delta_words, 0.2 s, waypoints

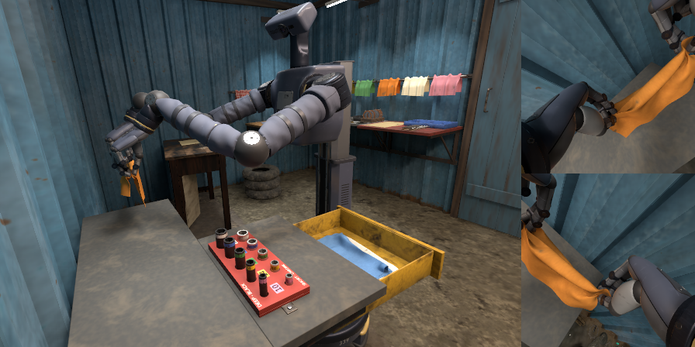R -502 216 948, -2 100 -1, -77 -3 -64, 0, tips 16 29 123, 24 44 123, 5 42 123, -10 42 56, -22 41 51. L -400 217 790, -1 100 -1, 95 1 32, 0, tips 17 -40 123, 25 -53 125, 5 -54 124, -10 -43 56, -22 -42 51. Base. Camera 1207, -2 29 96, 100 5 0

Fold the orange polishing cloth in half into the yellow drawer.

R right 18 down 1 away 8 tipright 1t500516495i496493497m500494497r501500500l500500500 L right 16 away 6 tipaway 0t501482492i497510496m500507496r500500500l500500500 B500500500
